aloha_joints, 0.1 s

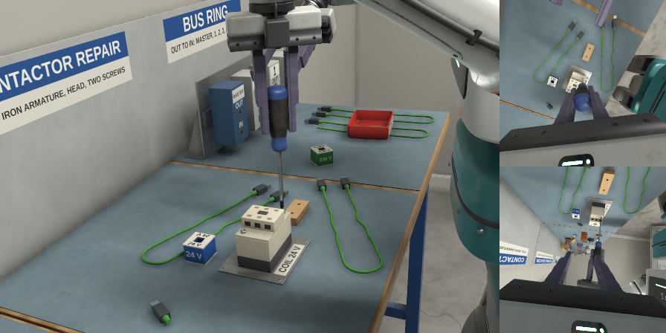R joints 102 78 -96 115 -33 50 120, 431 -145 259, 17 89 -42, -98 19 0, 55. L joints 123 12 -101 94 -59 85 9, 393 -2 218, 0 0 -100, -93 -37 0, 29. Torso joints 387. Base. Camera 218 734 478, 27 -88 -40, -96 -26 -7
[2.140, 0.213, -1.766, 1.647, -1.023, 1.478, 0.155, 0.23, 1.774, 1.353, -1.673, 2.000, -0.578, 0.870, 2.086, 0.43, 0.387, 0.000, 0.000, 0.000]

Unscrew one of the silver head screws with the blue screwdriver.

[2.069, 0.224, -1.685, 1.644, -1.089, 1.539, -0.310, 0.00, 1.774, 1.353, -1.673, 2.000, -0.577, 0.870, 2.086, 0.43, 0.387, 0.000, 0.000, 0.000]
